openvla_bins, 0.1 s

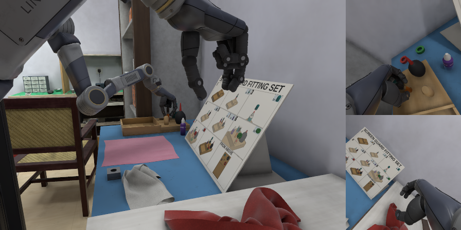R 69 -46 355, 18 93 31, 87 -30 38, 40, tips 15 19 124, 24 74 125, 6 74 125, -10 40 66, -21 39 59. L -23 -5 1094, 0 97 23, -90 10 -43, 20, tips 15 -29 124, 23 -64 125, 6 -64 125, -10 -41 63, -22 -39 57. Base. Camera 310, 0 -97 -23

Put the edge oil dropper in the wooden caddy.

128 128 128 128 128 128 106 128 128 128 128 128 128 128 128 128 128 128 128 128 128 128 128 118 126 128 127 127 93 128 130 128 128 127 128 128 127 128 128 128 128 128 128 129 128 128 128
